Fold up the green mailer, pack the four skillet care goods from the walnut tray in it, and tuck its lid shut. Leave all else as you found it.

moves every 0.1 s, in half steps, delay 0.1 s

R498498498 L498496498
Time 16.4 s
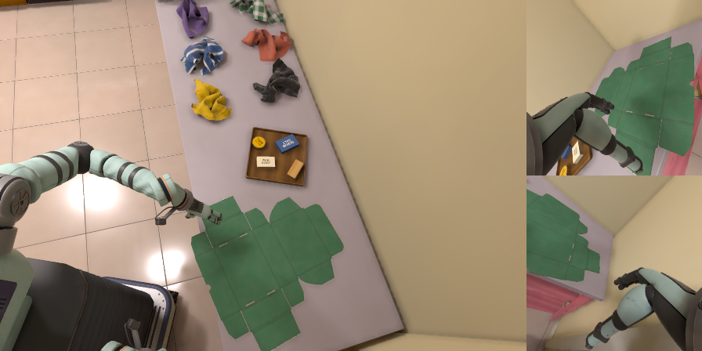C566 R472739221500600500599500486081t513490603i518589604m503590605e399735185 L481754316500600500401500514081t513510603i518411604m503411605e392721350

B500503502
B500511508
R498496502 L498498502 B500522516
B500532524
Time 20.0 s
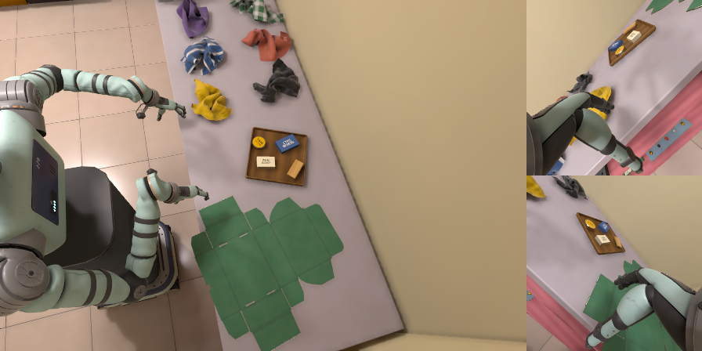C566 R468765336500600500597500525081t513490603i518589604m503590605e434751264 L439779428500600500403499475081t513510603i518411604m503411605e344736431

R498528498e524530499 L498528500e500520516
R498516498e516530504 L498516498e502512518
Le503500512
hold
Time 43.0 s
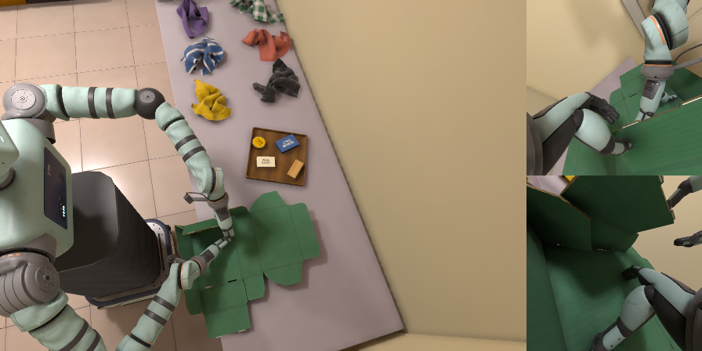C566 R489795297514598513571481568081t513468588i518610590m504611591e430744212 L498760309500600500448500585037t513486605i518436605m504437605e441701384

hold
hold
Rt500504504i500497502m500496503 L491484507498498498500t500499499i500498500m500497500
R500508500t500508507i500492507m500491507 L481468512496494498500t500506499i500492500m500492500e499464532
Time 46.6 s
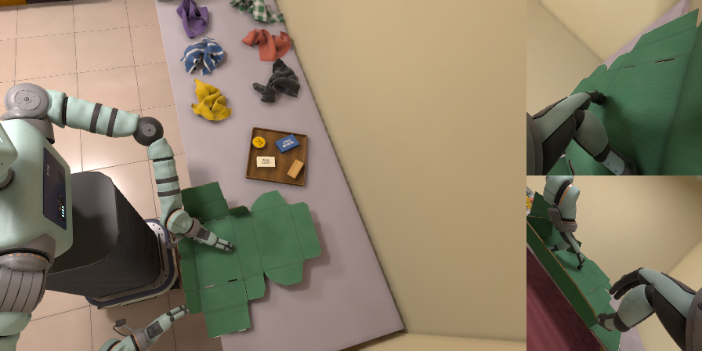C566 R467776247553578533566437541036t513515604i517563605m503563605e369730192 L488795304518598495406519528081t513531588i518390590m503389590e437720375

hold
Lt500499501
R502498502
hold
hold
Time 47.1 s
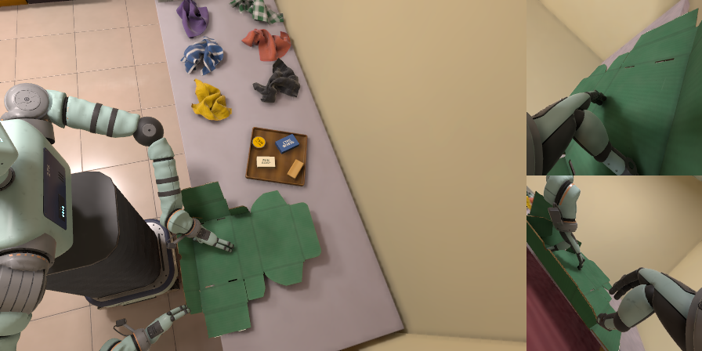C566 R467776247553578534566437541036t513515604i517563605m503563605e369730192 L488795304518598495406519528081t513532588i518390590m503389590e437720375

Lt501499502m500501501
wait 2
R517516508 Lm501501502
R535538514498502498500
R543546515
R545548515 Lm500502501
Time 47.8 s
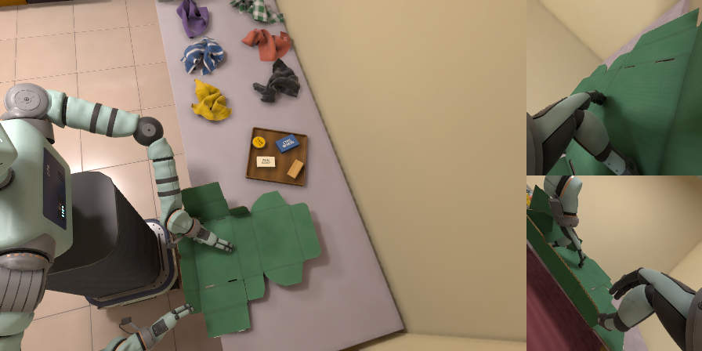C566 R471781248554578533566437541036t513515604i517563605m503563605e372735194 L488795304518598495406519528081t513531589i518390590m504389591e437720375

R539538514
R533522513500498502500
R533500513498492504500 Lt501499502m500502500
R536480518495482506500
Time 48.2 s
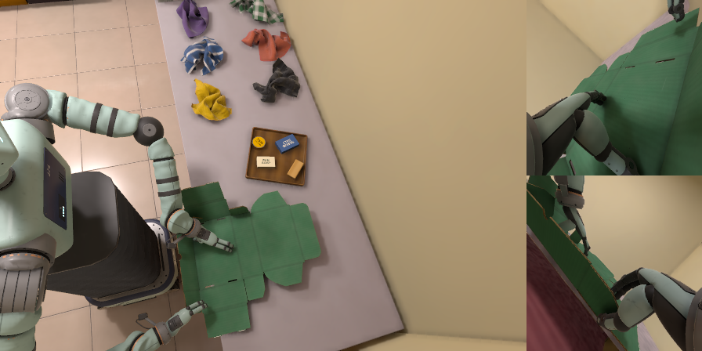C566 R480789251554578533566437541036t513515604i517563605m503563605e381743197 L488795304518598495406518528081t513532589i518390590m504389591e437720375

R537470528491470511500
R536468536486462515500
R528472543482456516500t501502500
R517476546478452518500t501503501 Lm500502502
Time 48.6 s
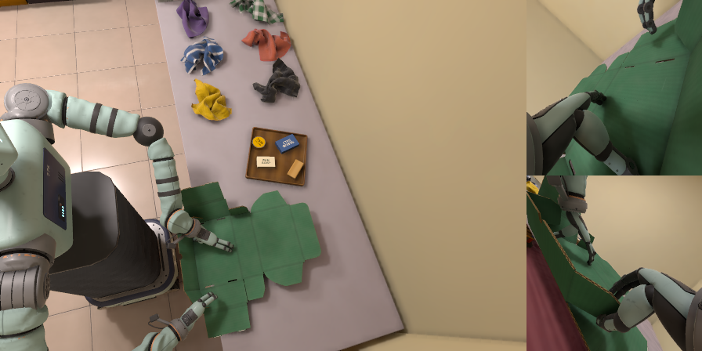C566 R488785257540583538560445558037t512513604i517563605m503563605e404729190 L488795304518598495406518528081t513532589i518390590m504389590e437720375

R509480545476450516500
R501482544476450514500
R493488546476450514500t500503500 Lt500498502
R487494549475450511500
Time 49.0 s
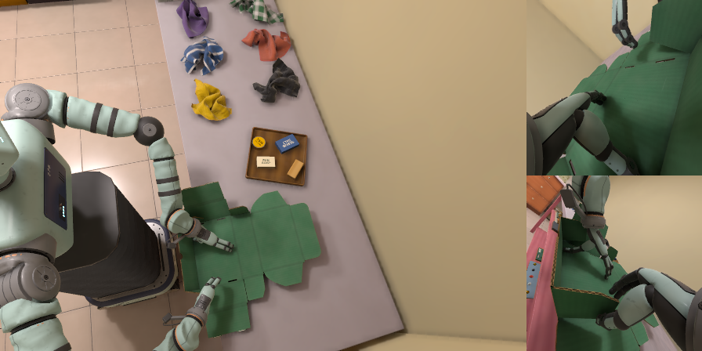C566 R490781267518593533538462584037t513514605i517563605m503564605e432706194 L488795304517598495406518528081t513532589i518390590m504389591e437720375

R478502552473450507500
R470508551473452505500
R463516546475462505500t501502499
R457524544478472502500
